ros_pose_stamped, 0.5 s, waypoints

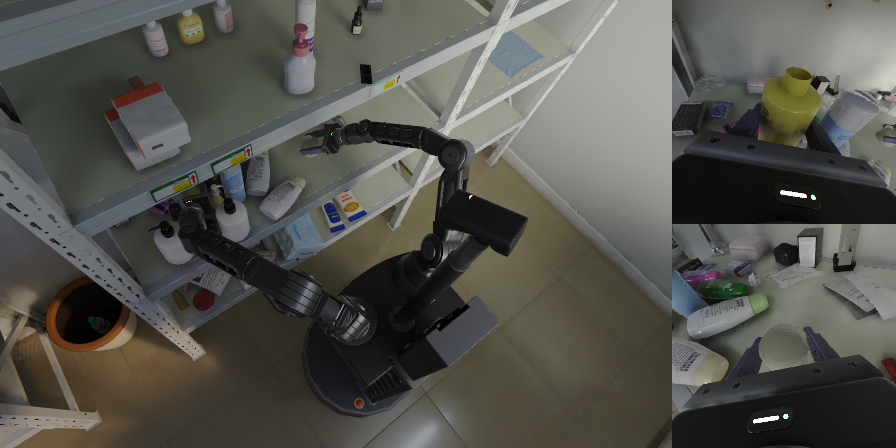R 699 -100 1067, 61 54 -58, 67 -75 1, 67. L 665 372 1220, 87 -29 -40, -31 -95 0, 67. Camera -88 498 2312, 32 -35 -88, -59 -80 10
right_pose: {position: {x: 0.6989, y: -0.1003, z: 1.0671}, orientation: {x: -0.829, y: -0.318, z: -0.431, w: 0.162}}
right_gripper: {position: 0.0671}
left_pose: {position: {x: 0.6649, y: 0.3718, z: 1.2196}, orientation: {x: 0.826, y: -0.129, z: 0.541, w: 0.088}}
left_gripper: {position: 0.0671}

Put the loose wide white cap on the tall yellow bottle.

right_pose: {position: {x: 0.6911, y: -0.1060, z: 1.0930}, orientation: {x: -0.828, y: -0.318, z: -0.432, w: 0.163}}
right_gripper: {position: 0.0517}
left_pose: {position: {x: 0.6655, y: 0.3722, z: 1.2717}, orientation: {x: 0.823, y: -0.129, z: 0.547, w: 0.086}}
left_gripper: {position: 0.0520}
